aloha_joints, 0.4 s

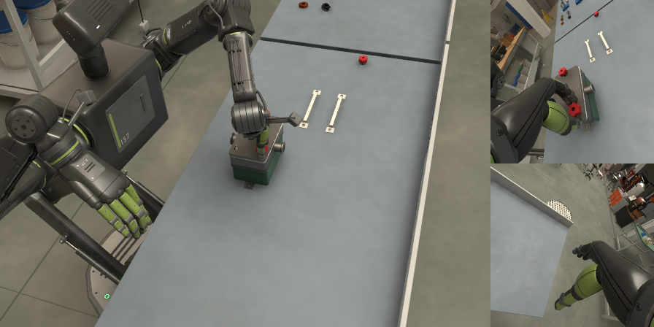R joints 138 69 -83 102 -83 106 -146, 379 -356 355, 0 0 -100, 100 0 0, 96, tips 15 -12 123, 21 106 124, 4 106 125, -13 107 122, -28 104 102. L joints 131 1 -131 83 134 -103 171, 426 93 139, 1 2 -100, 42 -91 -1, 31, tips 15 -23 124, 24 -69 125, 6 -69 125, -10 -40 66, -21 -39 60. Torso joints 283. Base. Camera 915 -759 1092, -38 59 -72, 88 48 -7
[2.285, 0.015, -2.280, 1.456, 2.339, -1.799, 2.991, 0.32, 0.015, -0.023, 0.124, 0.024, -0.069, 0.125, 0.006, -0.069, 0.125, -0.010, -0.040, 0.066, -0.021, -0.039, 0.060, 2.407, 1.207, -1.457, 1.775, -1.441, 1.844, -2.552, 1.00, 0.015, -0.012, 0.123, 0.021, 0.106, 0.124, 0.004, 0.106, 0.125, -0.013, 0.107, 0.122, -0.028, 0.104, 0.102, 0.283, 0.000, 0.000, 0.000]

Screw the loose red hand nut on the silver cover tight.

[2.299, 0.029, -2.253, 1.517, 2.265, -1.770, 2.904, 0.26, 0.015, -0.027, 0.124, 0.024, -0.068, 0.125, 0.006, -0.069, 0.125, -0.010, -0.040, 0.066, -0.021, -0.039, 0.059, 2.407, 1.208, -1.457, 1.774, -1.441, 1.843, -2.553, 1.00, 0.015, -0.012, 0.123, 0.021, 0.106, 0.124, 0.004, 0.106, 0.125, -0.013, 0.107, 0.122, -0.028, 0.104, 0.102, 0.283, 0.000, 0.000, 0.000]
